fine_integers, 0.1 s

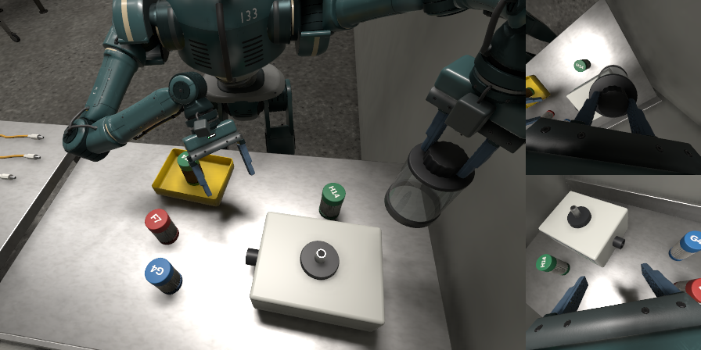R 421 3 184, 55 31 -77, 48 -88 0, 95. L 532 347 382, -1 0 -100, 83 56 -1, 48. Base. Camera 788 102 711, -58 -4 -81, 1 100 -6
42087,259,18381,-27193,-6993,-9704,9507,53216,34660,38187,-14593,-27676,58,4816,0,0,0

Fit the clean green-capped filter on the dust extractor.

41019,5697,17172,-26369,-8388,-9575,9507,53205,34666,38233,-14595,-27680,67,3832,-20,-2,0
